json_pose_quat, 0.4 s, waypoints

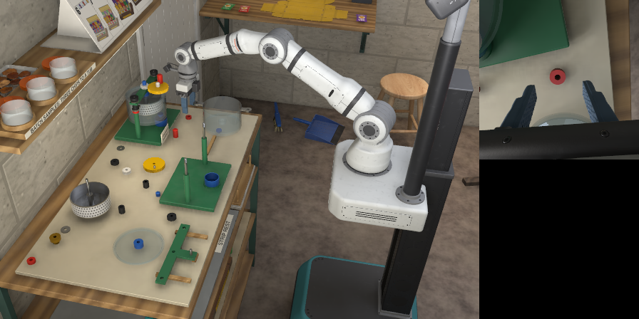R 747 -201 67, 1 -1 -100, -15 -99 0, 57. Base. Camera 189 1536 1166, 16 -79 -60, -98 -21 1
{"arm": {"position": [0.747, -0.201, 0.067], "rotation": [0.003, 0.997, -0.076, 0.005], "gripper": 0.057}, "base": [0.000, 0.000, 0.000]}

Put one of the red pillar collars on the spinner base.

{"arm": {"position": [0.750, -0.199, 0.024], "gripper": 0.036}}
